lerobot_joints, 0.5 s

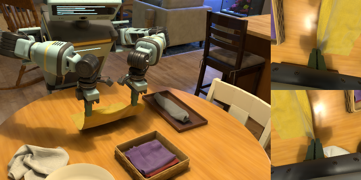R joints 147 23 -114 77 -64 84 137, 595 -151 132, -5 0 -100, 100 0 -5, 2. L joints 139 14 -102 72 109 -89 -35, 587 65 120, -6 0 -100, -100 1 6, 2. Torso joints 294. Base. Camera 1450 -469 717, -75 47 -47, 51 86 5
{"right_j1.pos": 147.2, "right_j2.pos": 23.3, "right_j3.pos": -113.6, "right_j4.pos": 76.9, "right_j5.pos": -63.8, "right_j6.pos": 84.1, "right_j7.pos": 137.2, "right_grip.pos": 2, "left_j1.pos": 138.8, "left_j2.pos": 14.1, "left_j3.pos": -101.7, "left_j4.pos": 72.1, "left_j5.pos": 108.9, "left_j6.pos": -88.6, "left_j7.pos": -34.5, "left_grip.pos": 2, "t1.pos": 293.9, "forward.pos": 0.0, "left.pos": 0.0, "turn_left.pos": 0.0}

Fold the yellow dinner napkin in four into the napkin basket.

{"right_j1.pos": 146.8, "right_j2.pos": 24.9, "right_j3.pos": -114.2, "right_j4.pos": 81.0, "right_j5.pos": -65.7, "right_j6.pos": 81.0, "right_j7.pos": 139.5, "right_grip.pos": 2, "left_j1.pos": 137.8, "left_j2.pos": 15.3, "left_j3.pos": -102.1, "left_j4.pos": 75.3, "left_j5.pos": 106.9, "left_j6.pos": -86.1, "left_j7.pos": -32.7, "left_grip.pos": 3, "t1.pos": 293.9, "forward.pos": 0.0, "left.pos": -0.1, "turn_left.pos": 0.0}
